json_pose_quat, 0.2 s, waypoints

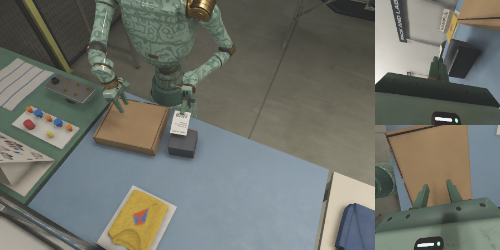R 516 29 164, 9 26 -96, 98 14 13, 43. L 433 285 129, 99 17 -2, -3 0 -100, 0. Base. Camera 1064 586 1060, -51 -23 -83, -37 93 -3
{"right": {"position": [0.516, 0.029, 0.164], "rotation": [0.047, -0.642, -0.754, -0.129], "gripper": 0.043}, "left": {"position": [0.433, 0.285, 0.129], "rotation": [0.536, -0.546, 0.463, -0.447], "gripper": 0.000}, "base": [0.000, 0.000, 0.000]}

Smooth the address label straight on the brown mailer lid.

{"right": {"position": [0.529, 0.033, 0.163], "rotation": [0.045, -0.646, -0.752, -0.123], "gripper": 0.035}, "left": {"position": [0.432, 0.265, 0.131], "rotation": [0.537, -0.543, 0.463, -0.449], "gripper": 0.001}}
